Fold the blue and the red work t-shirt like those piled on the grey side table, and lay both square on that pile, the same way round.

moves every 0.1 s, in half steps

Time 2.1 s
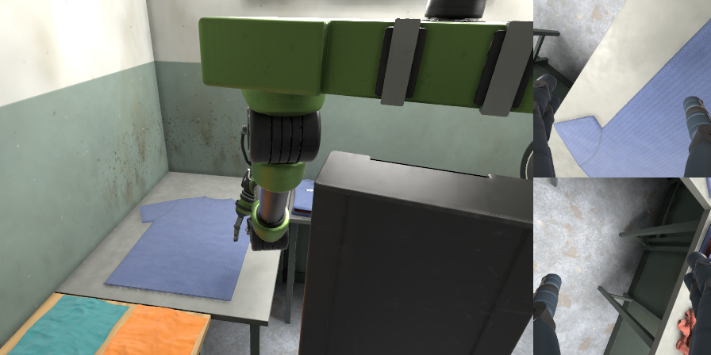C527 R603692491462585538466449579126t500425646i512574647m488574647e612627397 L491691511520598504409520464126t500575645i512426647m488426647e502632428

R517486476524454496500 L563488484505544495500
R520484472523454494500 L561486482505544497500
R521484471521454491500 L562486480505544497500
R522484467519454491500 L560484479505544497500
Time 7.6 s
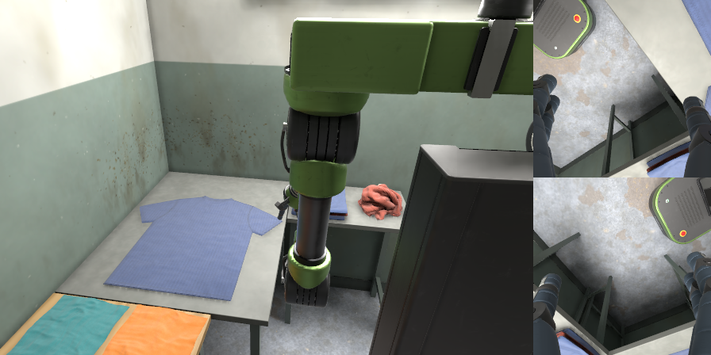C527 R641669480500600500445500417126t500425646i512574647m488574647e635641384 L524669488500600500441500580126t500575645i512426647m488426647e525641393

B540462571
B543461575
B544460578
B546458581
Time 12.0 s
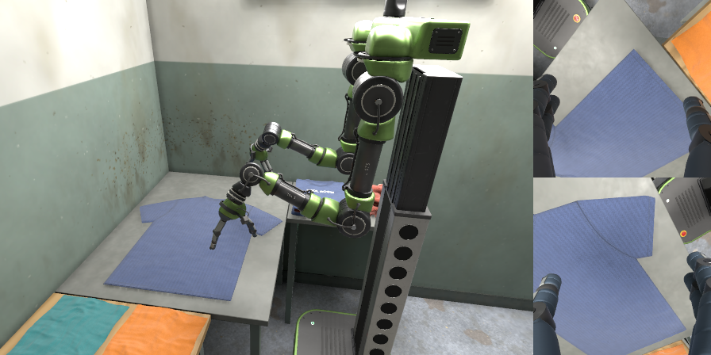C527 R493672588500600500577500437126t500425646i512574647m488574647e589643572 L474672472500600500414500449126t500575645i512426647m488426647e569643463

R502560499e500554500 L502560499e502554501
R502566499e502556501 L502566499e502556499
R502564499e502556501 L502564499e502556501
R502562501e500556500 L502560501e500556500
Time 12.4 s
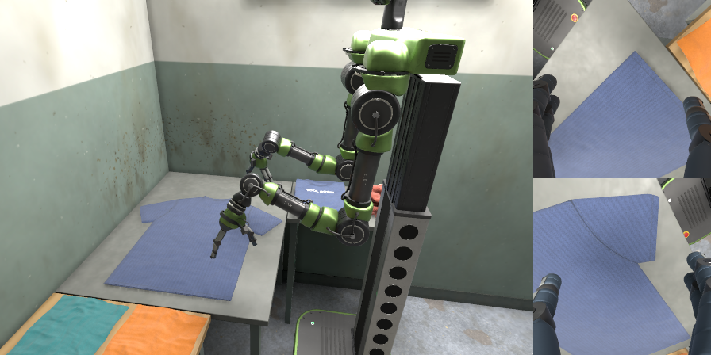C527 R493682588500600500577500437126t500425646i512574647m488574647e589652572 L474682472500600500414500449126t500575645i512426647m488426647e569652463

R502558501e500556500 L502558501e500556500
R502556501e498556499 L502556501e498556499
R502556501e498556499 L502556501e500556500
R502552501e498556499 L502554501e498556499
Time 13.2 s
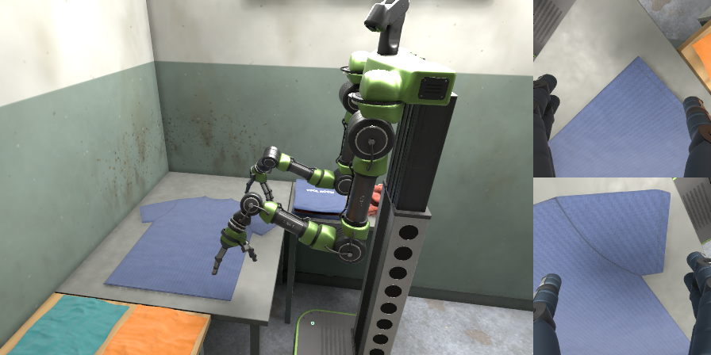C527 R493699588500600500577500437126t500425646i512574647m488574647e589669572 L474699472500600500414500449126t500575645i512426647m488426647e569669463

R502554501e498556499 L502554501e498556499
R502556501e498556499 L502556501e498556499
R502554501e498556499 L502554501e498556499
R502554501e498556499 L502554501e498556499
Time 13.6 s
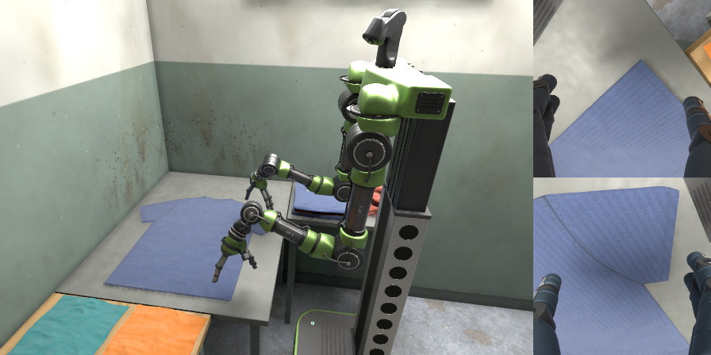C527 R493708588500600500577500437126t500425646i512574647m488574647e589678572 L474708472500600500414500449126t500575645i512426647m488426647e569678463

R502548501e496556501 L502548501e496556501
R502536499e494552500 L502536499e494552500
R502522499 L502522499
hold
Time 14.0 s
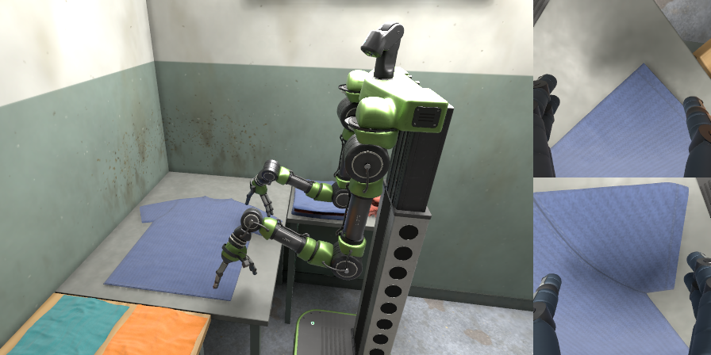C527 R493715588500600500577500436126t500425646i512574647m488574647e589686572 L474715472500600500414500449126t500575645i512426647m488426647e569686463

hold
hold
R506504500t500502500i500498500m500498500 L500504500500502500500t500497500i500503500m500503500
R510506501t500511500i500489500m500489500 L496506501500504500500t500489500i500511500m500511500
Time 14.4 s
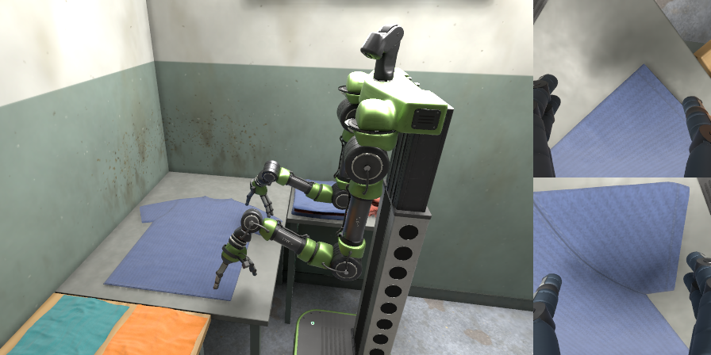C527 R494715588500600500577500437126t500426646i512572647m488572647e589687572 L474715472500600500414500449126t500573646i512428647m488428647e569687463

R515508500t500512500i500488500m500488500 L494508500500508500500t500488500i500512500m500512500
R518510501t500511499i500489499m500489499 L491510502500510500500t500489500i500511500m500511500
R523512500500502500500t500510499i500490499m500490499 L491512502500510500500t500489500i500511500m500511500
R527514499t500511500i500489500m500489500 L489514501500512500500t500489500i500511500m500511500
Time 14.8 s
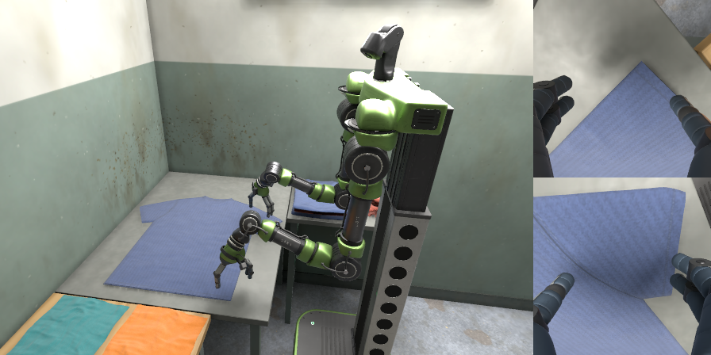C527 R496717588500600500577500436099t500441645i512557646m488557646e592687572 L472717472501600500411500454098t500558646i512443647m488443647e569687463

R531516500t500512500i500488500m500488500 L487516501500514500500t500489500i500511500m500511500
R531516500t500513500i500487500m500487500 L485516500499514502500t500489500i500511500m500511500
R533518501500502500500t500512500i500488500m500488500 L485516500499516502500t500489500i500511500m500511500
R535518500t500512500i500488500m500488500 L485518502501516502500t500489500i500511500m500511500
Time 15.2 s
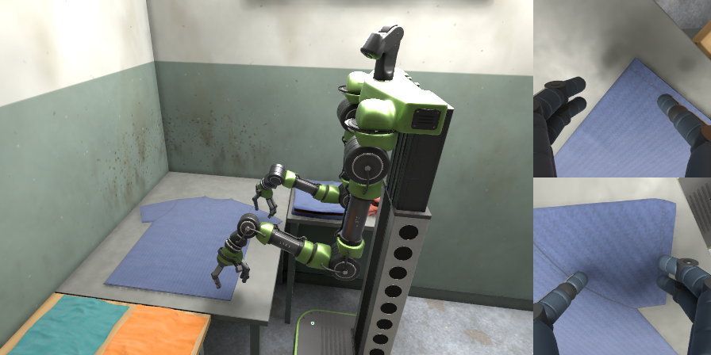C527 R501720588500600500577500436069t500456645i512542647m488542647e597686571 L470720472500600499408500461071t500545646i512456647m488456647e568687464

R535520500t500512500i500488500m500488500 L485520502502516501500t500489500i500512500m500512500
R535520500t500503500i500498500m500498500 L485520502502516501500t500489500i500512500m500512500
R535520500500502500500t500513498i500490499m500490499 L485520500500516500500t500492499i500506499m500506499
R535518502t500502500i500498500m500498500 L485518500500516500500t500497500i500503500m500503500
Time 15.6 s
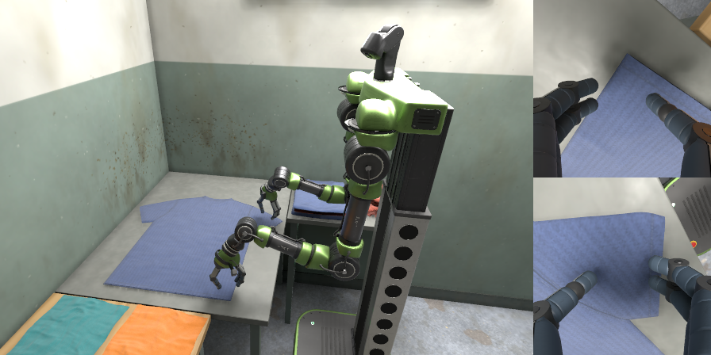C527 R506723588500600500576500435049t500468645i512533646m488533646e603686571 L467723473500600500405500469048t500533645i512468646m488468646e567687464

R533518501t500513497i500489498m500489498 L485516500500516500500t500493498i500506499m500506499
R531516500t500499501i500499501m500499501 L487516503499514502500t500483495i500514497m500514497
R527514499t500509498i500493499m500493499 L487514501499514502500t500495499i500503499m500503499
R525514499500502500500t500496502i500502501m500502501 L489512501499512502500t500505502i500497501m500497501
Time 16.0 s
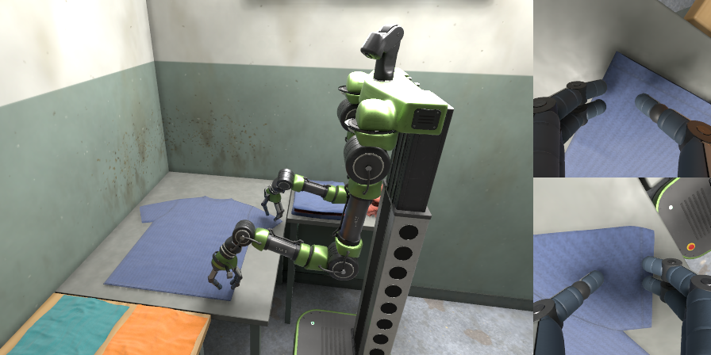C527 R511725588500600500576500435037t500474644i512528646m488528646e608685570 L465725473500600500403500477031t500523643i512475645m488475645e566687464

R521512500 L491510502500510500500
R518510501 L494508500500508500500
L496506501t500502500
R508502500t500499500
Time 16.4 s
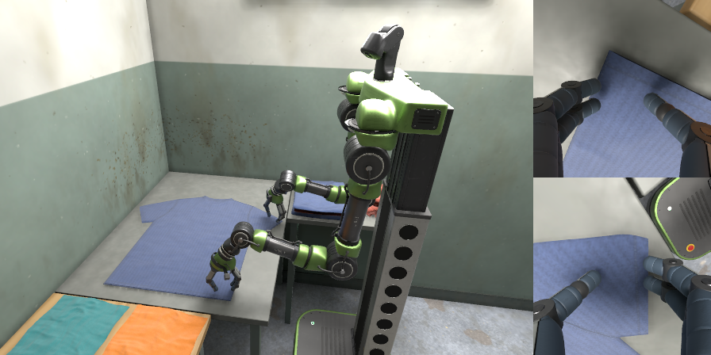C527 R513727588500600500575500434044t500469646i512530647m488530647e611684570 L464727473500600500402500481044t500532646i512470647m488470647e565687464

hold
hold
hold
R502502501 L502502501
R502506501 L502504501
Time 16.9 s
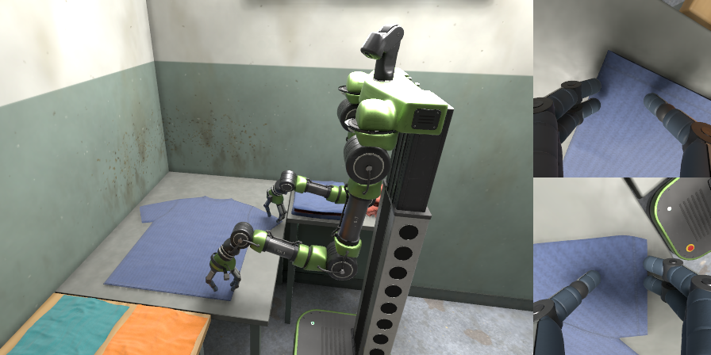C527 R513727588500600500575500434045t500469646i512530647m488530647e612684570 L464727473500600500402500481044t500532645i512470647m488470647e565687464

R502510501 L502510501
R502514501 L502512499
R502516499 L502516499
R502518499 L502516499
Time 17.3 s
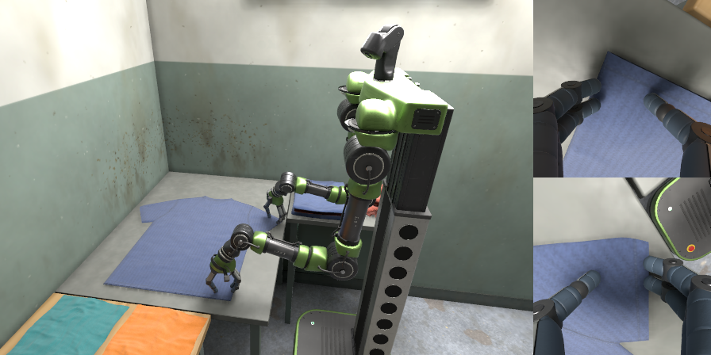C527 R513729588500600500575500434045t500469646i512530647m488530647e612684570 L464729473500600500402500481044t500532645i512470647m488470647e565687464

R502518499 L502518501
R500516500 L502516501
R500514500 L502514501
R502516501 L502514501
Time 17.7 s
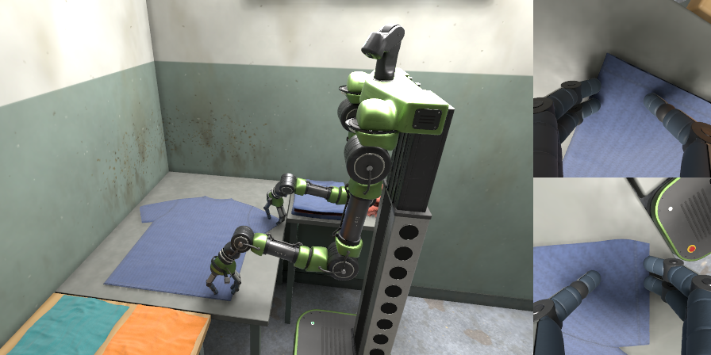C527 R513731588500600500575500434045t500469646i512530646m488530646e612684570 L464731473500600500402500481044t500532645i512470647m488470646e566686464

Rm500501500
Li500499500
Ri500501501
Rm500501501
Lt500500501m500499501
hold
R500514500t500504500i500497501m500497501 Lt500497501i500503501m500503501
R499512502t500505500i500496501m500496501 L500510500t500495500i500504500m500504500
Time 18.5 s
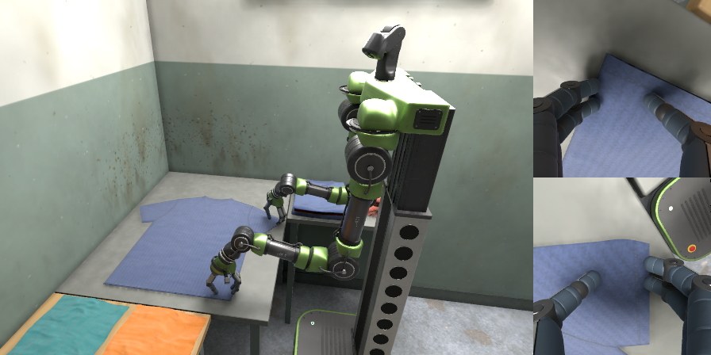C527 R513731588500600500575500434043t500470646i512530646m488530646e612684570 L464731473499600500402499481043t500531646i512470647m488470646e565687464

R498508501 L498506499i500505500m500505500
R497508503t500505500i500496500m500495500 L496506499t500495500i500505500m500505500
R496508505t500505500i500495500m500495500 L496506499t500495500i500505500m500504500
R496508505t500505500m500495500 L496506499t500495500i500505500m500504500
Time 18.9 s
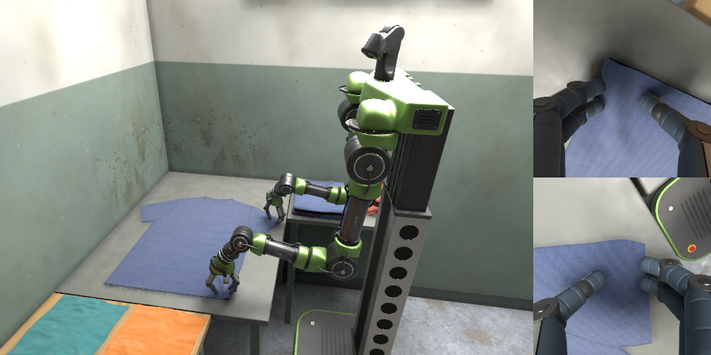C527 R513731588500600500575500434033t500475645i512525646m488525646e611684570 L463731473499600500402499481033t500526645i512476646m488475646e565687464

R496508505t500505500i500496500m500496500 L496506499t500495500i500505500m500504500
R497508503t500505500i500496500m500496500 L496506499t500495500i500505500m500504500
R497508503t500505500m500496500 Lt500496500i500505500m500504500
R496508505t500505500i500496500m500496500 L498506499t500496500i500505500m500504500
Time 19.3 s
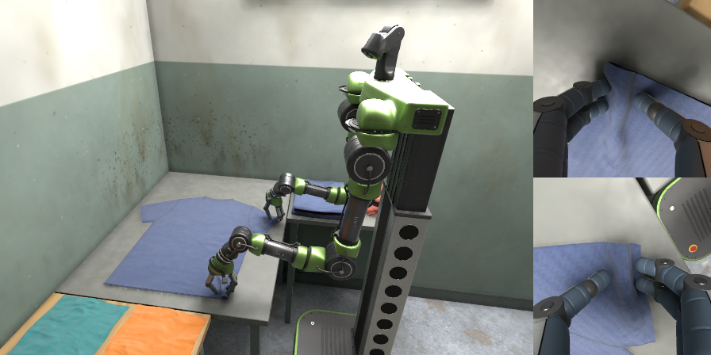C527 R512731589500600500575500434024t500480645i512521646m488520646e611684570 L462731473499600500402499481023t500521645i512481646m488479646e564686464

R496508505i500497501m500496501 L498506499t500496500i500505500m500504500
R496508505t500504500i500497501m500497501 L496506499t500496500i500505500m500504500
Rt500504501i500497501m500496501 L497506497t500496500i500505500m500504500
R496508505t500504500i500496500m500496500 L497506497t500496500i500505500m500504500
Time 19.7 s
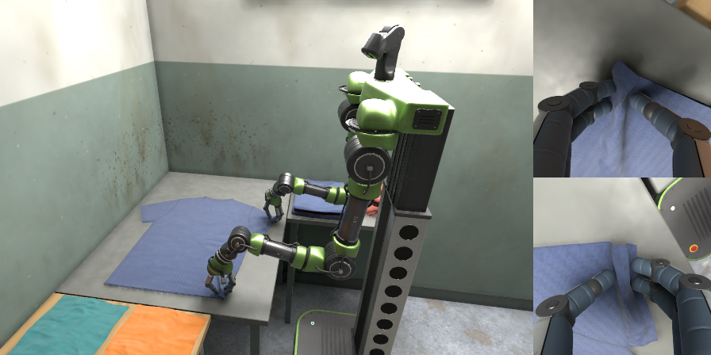C527 R511731590500600500575500434015t500485646i512517646m488516646e610684570 L461731472499600500402499481014t500516645i512487646m488483646e563686464

Rt500505500i500496500m500495500 L496506499i500505500m500504500
R496508505t500505500i500496500m500495500 L496506499t500497501i500505500m500504501
Rt500504500i500496500 L496506499t500497501i500505500m500504501
R499508504t500504500m500496500 Lt500497501i500505500m500504500
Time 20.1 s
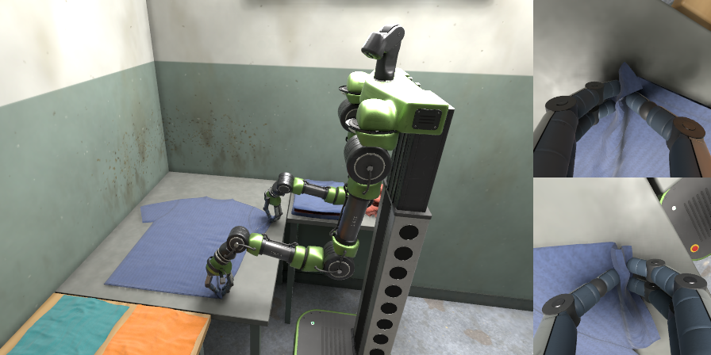C527 R510731590500600500575500434006t500490645i512513646m488512646e609685570 L460731472499600500402499481005t500512645i512492647m488488647e562686464

Rt500505500i500496500m500496500 Lt500496500i500505500m500505500
Rm500496500 Lt500495500i500506500m500505500
Rt500505500i500497500m500496500 Lt500495500i500506499m500505500
Rt500499500i500496501m500495500 Lt500501500i500506499m500506500
Rm500499500 Lt500500499i500502499m500507499
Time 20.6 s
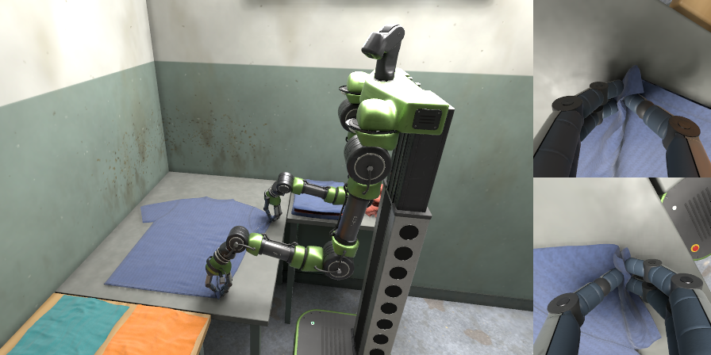C527 R510731591499600500575500434001t500492646i512511647m488510647e609685570 L460731472499600500402499481001t500511646i512494648m488491648e562686464

Ri500495500 Lm500507499
Ri500494500m500501500 Lt500491497i500507497m500506497
Ri500499500m500499500 L501508498t500480491i500516492m500514493
Rt500513494i500491496m500490496 Lt500470483i500524487m500521488
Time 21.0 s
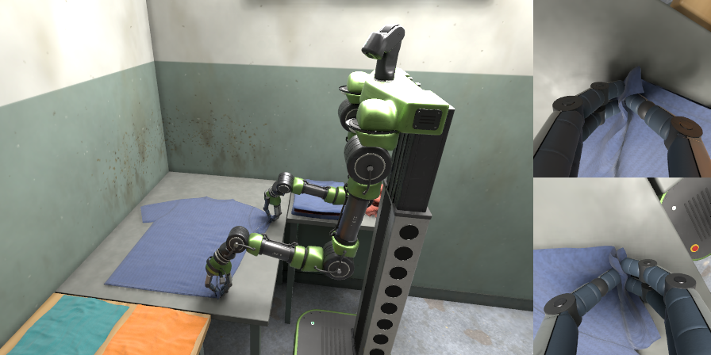C527 R510731591500600500575500434001t500490646i512507647m488509647e609685570 L460731472499600500402499481000t500511646i512495647m488493647e562686464

Rt500524487i500483491m500481491 Lt500468480i500526485m500524486
Rt500530480i500477487m500476487 Lt500469481
R502506499t500528482 L502506499
R502494501 L502500499
R502482501 L502496499
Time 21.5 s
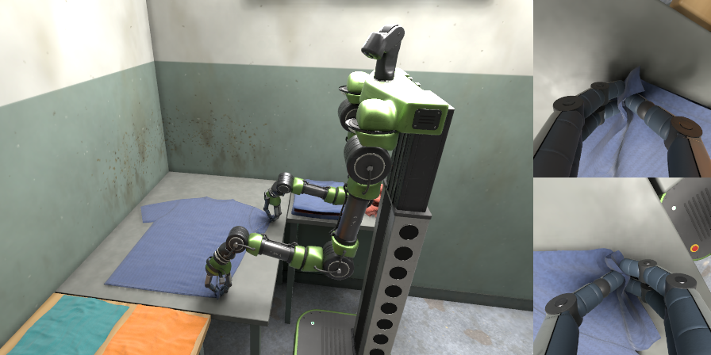C527 R510731590500600500575500434000t500494644i512506645m488508646e609685570 L460731472500600500402500481000t500511645i512496647m488493647e562686464

R500472500 L502492499
R498466499 L502490499
R498464499 L502488499
R496462501 L502488501
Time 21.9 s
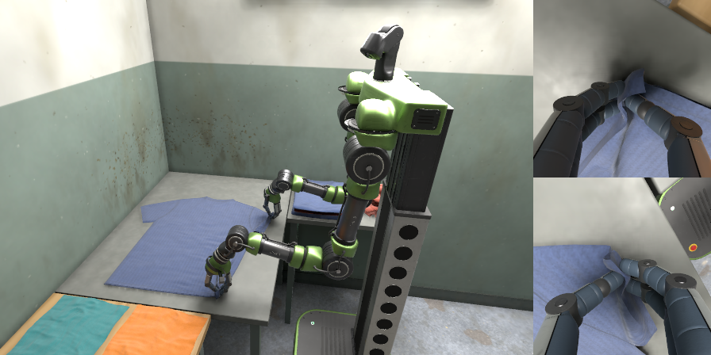C527 R510726591500600500575500434000t500494644i512506645m488508646e608685570 L460730472500600500402500481000t500511645i512496647m488493647e562686464

R493460502 L500488500
R491460502 L498488501501502498500
R489458503 L498488501
R485458502 L496486501
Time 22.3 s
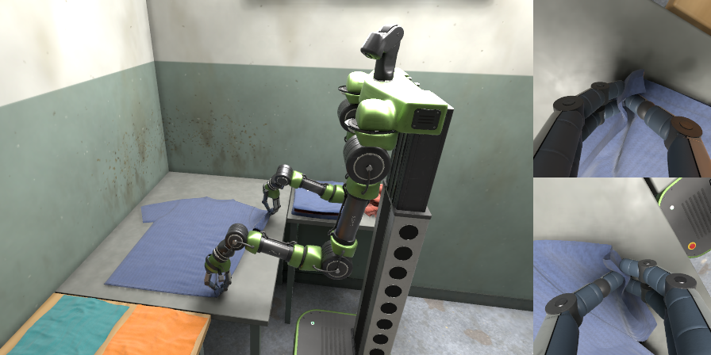C527 R508720591500600500575500434000t500494644i512506645m488508646e605685570 L459728472501600500402501481000t500511645i512496647m488493647e561686464

R482454503 L496486501499500498500
R479454502 L494484500
R476454504501500498500 L494486500499500498500
R470452504 L494486500499500496500
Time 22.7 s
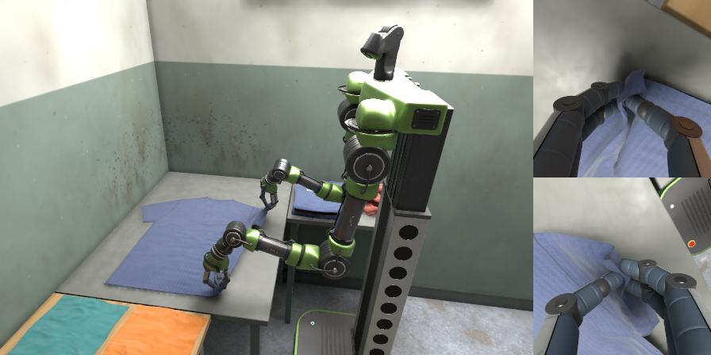C527 R505713591500600500575500434000t500494644i512506645m488508646e599686571 L458726473502600499402502481000t500511645i512496647m488493647e559686465

R465452505 L492486500
R461452506 L491486502499500496500
R457454505 L489484501499500496500
R455456506501500498500 L487484503500500494500
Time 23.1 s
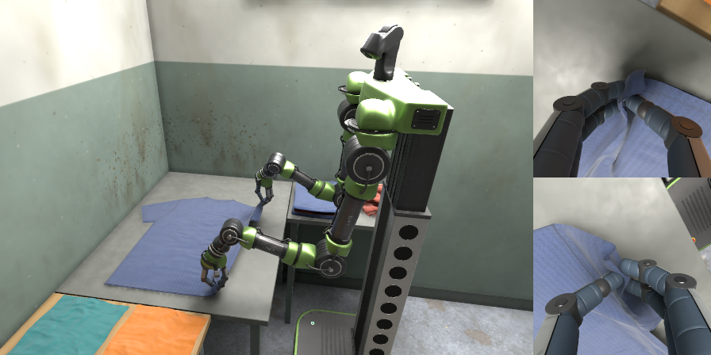C527 R499706592501600500575499434000t500494644i512506645m488508646e590687572 L457724473504600499402504481000t500511645i512496647m488493647e555685465

R450458507 L487486503500500494500
R446458508 L485486502500500494500
R442460508499500498500 L485488502500500494500
R439462510 L483488501500500494500
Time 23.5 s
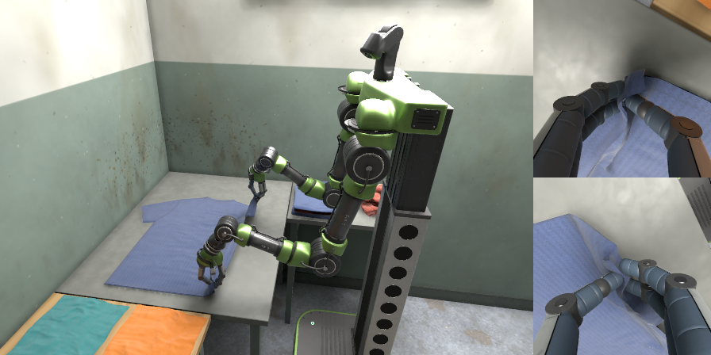C527 R491700593502600500575499434000t500494644i512506645m488508646e578686573 L454722473508600499402508481000t500511645i512496647m488493647e551684466

R435466511 L481488503498500493500
R433470510 L481490503498500491500
R428474511500500500500 L481490503498500491500
R426478510 L481490503498500491500
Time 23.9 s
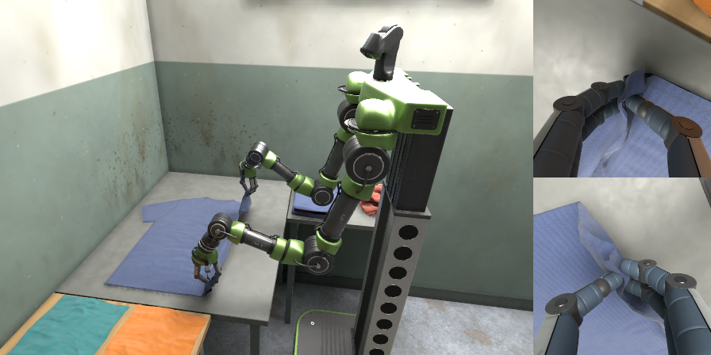C527 R480695595503600500575497434000t500494644i512506645m488508646e565684575 L451720474512599498402512481000t500511645i512496647m488493647e545683467

R426482510501500498500 L481492503498500491500
R424486510 L479494502498500491500
R424492512501500498500 L478494504498500491500
R424496512 L479496502498500491500
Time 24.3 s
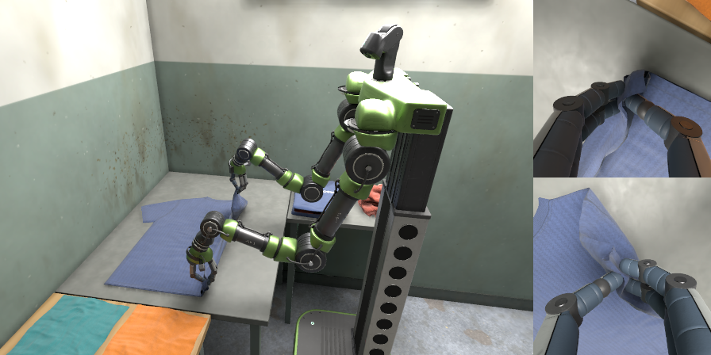C527 R468693597504600500575496434000t500494644i512506645m488508646e553680576 L448719474517598497403516481000t500511645i512496647m488493647e539681467

R424502512 L478496504500500492500
R431504510498500499500 L481498503500500494500
R450504507 L487498503499500496500
hold
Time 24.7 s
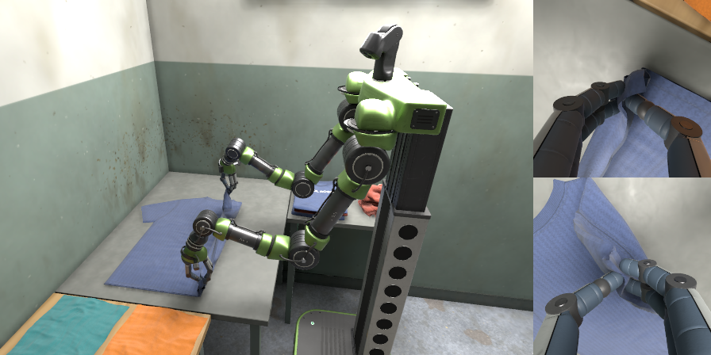C527 R457694599505600499575495434000t500494644i512506645m488508646e544675578 L444719475521598497404520481000t500511645i512496647m488493647e534679468

hold
hold
hold
L502500499
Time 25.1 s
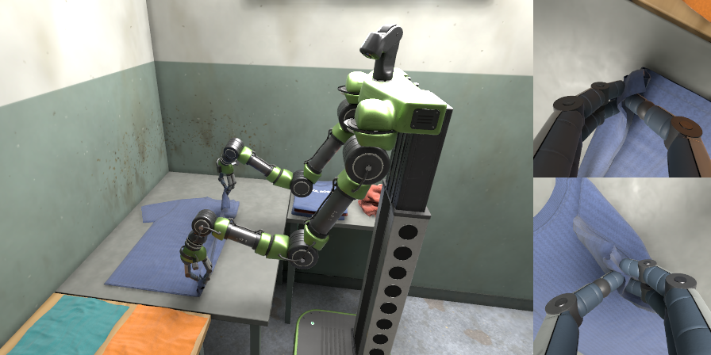C527 R456694599505600499575495434000t500494644i512506645m488508646e543675578 L444719475522598496404520481000t500510645i512496647m488493647e533679468

hold
hold
hold
L501500498
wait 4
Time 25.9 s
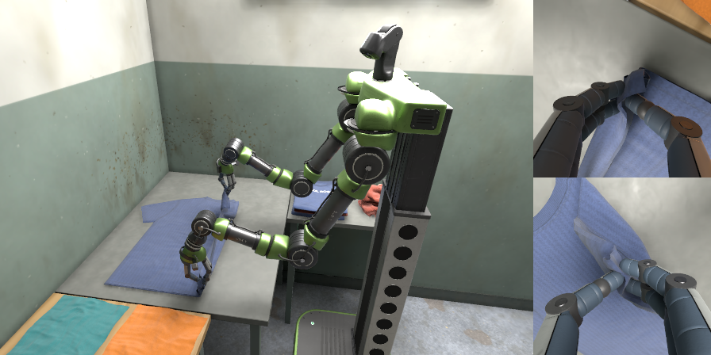C527 R455694599505600499575495434000t500494644i512506645m488508646e543675578 L444720475521598496404520481000t500510645i512496647m488493647e533679468

R481504503501500498500 L496500501501500496500
R459510507 L489502501500500494500
R442518508 L485504502498500493500
R435522509 L482504503498500493500
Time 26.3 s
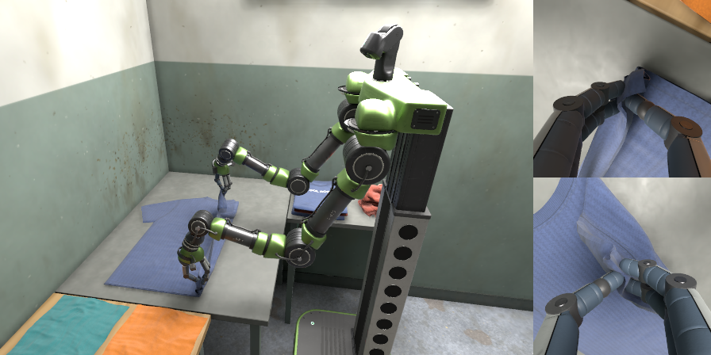C527 R449696600506600499575495434000t500494644i512506645m488508646e539672578 L442720475524597496405523481000t500510645i512496647m488493647e531677469

R437526509500500500500 L482504503498500493500
R442528508 L484504504500500494500
R445532510500500500500 L485506502500500494500
R448534508 L487508503500500494500
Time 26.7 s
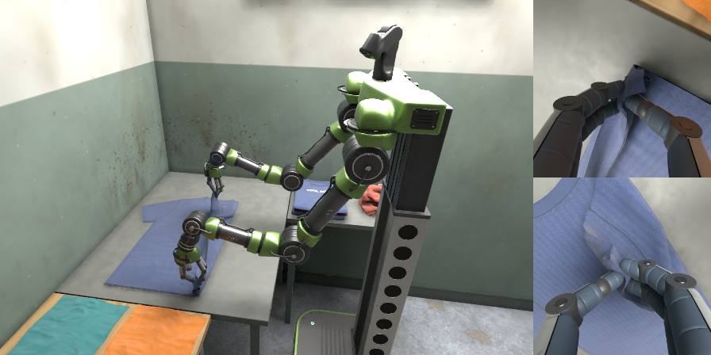C527 R440701601507600499575494434000t500494644i512506645m488508646e533668579 L440721475528596495406527480000t500510645i512496647m488493647e526675469

R452536507501500498500 L487508501
R457538506 L489508501499500496500
R461540506 L489508501499500496500
R465540505 L491508502
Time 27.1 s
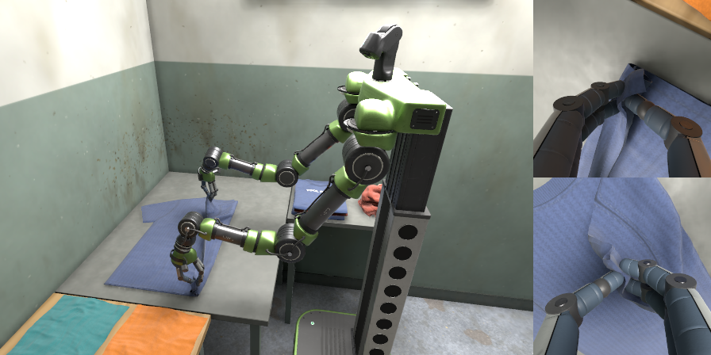C527 R433707603508600499575493434000t500494644i512506645m488508646e527663580 L437723476531595495406529480000t500510645i512496647m488493647e523673470

R470540504 L493510502499500496500
R474540503 L496510501
R478540504 L494510500
R482542503500500500500 L496510501
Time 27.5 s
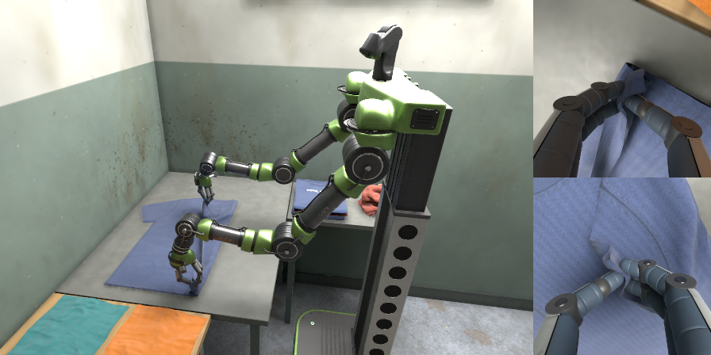C527 R428714603508600499575493434000t500494644i512506645m488508646e523659581 L436724476532594495407531480000t500510645i512496647m488493647e521672470

R484540504 L496510501501500498500
R487540503 L498510499
R491536502 L498508499
R494534500 L500508500
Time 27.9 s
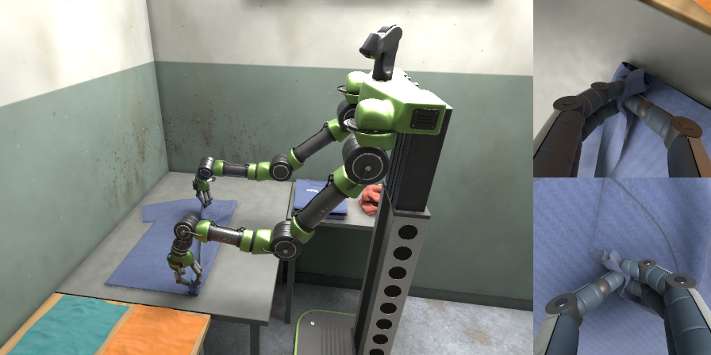C527 R426720604509600499575493434000t500494644i512506645m488508646e520656581 L435726476533594495407532480000t500510645i512496647m488493647e519671470

R496534499 L500508500
R498532499 L500508500
R500530500 L500506500
R500526500 L502506499
